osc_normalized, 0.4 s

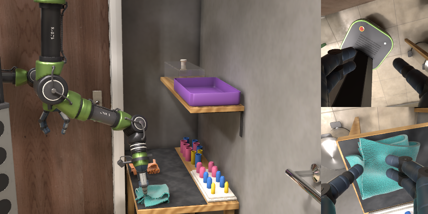R 307 -389 806, 21 2 -98, 70 70 16, 33, tips 0 -26 145, 12 24 147, -12 25 147. L 258 60 955, 0 0 -100, 45 -89 0, 56, tips 0 37 145, 12 -36 147, -12 -36 146. Base. Camera -812 -1319 1480, 77 59 -24, 61 -79 0

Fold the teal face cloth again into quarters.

[0.043, -0.019, 0.034, -0.040, 0.030, 0.208, 0.42, 0.000, -0.011, 0.001, 0.000, 0.013, 0.000, 0.000, 0.013, 0.000, 0.000, 0.000, 0.000, 0.000, 0.000, 0.000, 0.12, 0.000, 0.000, 0.000, 0.000, 0.000, 0.000, 0.000, 0.000, 0.000, 0.000, 0.000, 0.000]
